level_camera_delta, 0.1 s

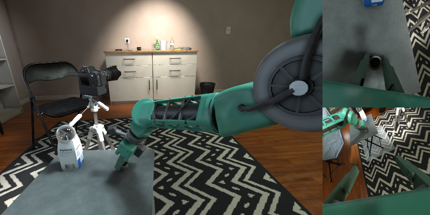R 416 137 604, -75 65 -6, 4 14 99, 104. L -151 397 512, -46 87 18, 37 0 93, 34. Base. Camera 878, 0 33 94, 100 1 0

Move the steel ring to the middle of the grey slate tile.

R500500500 L479480487500493500492 B500500500
